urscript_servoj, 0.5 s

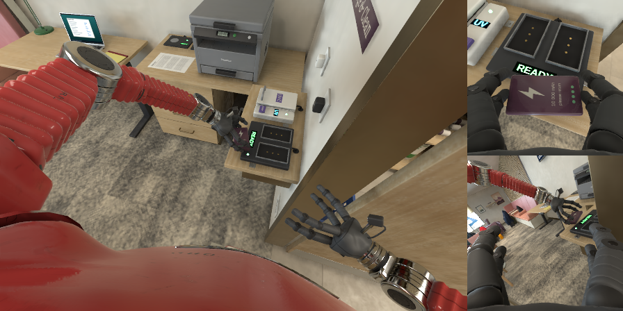R joints -9 67 -50 126 34 21 111, 296 -121 216, 52 85 -7, 76 -50 -41, 126, tips 18 -74 147, 18 74 147, -18 74 147, -18 -74 147. L joints 78 29 -130 65 1 25 164, 593 118 77, 23 -68 -69, -95 -31 0, 104, tips 18 60 147, 18 -60 147, -18 -65 146, -18 65 146. Torso joints 685. Camera 80 19 698, 54 15 -83, 27 -96 0
servoj([-0.1621, 1.1748, -0.8706, 2.2024, 0.5966, 0.3666, 1.9400]) # right
rq_move(0) # right
set_thumb([0.018, -0.074, 0.147]) # right
set_index([0.018, 0.074, 0.147]) # right
set_middle([-0.018, 0.074, 0.147]) # right
set_ring([-0.018, -0.074, 0.147]) # right
servoj([1.3693, 0.5001, -2.2656, 1.1386, 0.0180, 0.4431, 2.8624]) # left
rq_move(44) # left
set_thumb([0.018, 0.060, 0.147]) # left
set_index([0.018, -0.060, 0.147]) # left
set_middle([-0.018, -0.065, 0.146]) # left
set_ring([-0.018, 0.065, 0.146]) # left
set_torso([0.685])

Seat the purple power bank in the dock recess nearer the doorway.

servoj([-0.1630, 1.1738, -0.8707, 2.2017, 0.5964, 0.3665, 1.9388]) # right
servoj([1.3394, 0.5130, -2.1744, 1.4083, 0.2687, -0.0975, 2.8296]) # left
rq_move(45) # left
set_middle([-0.018, -0.036, 0.148]) # left
set_ring([-0.018, 0.036, 0.148]) # left
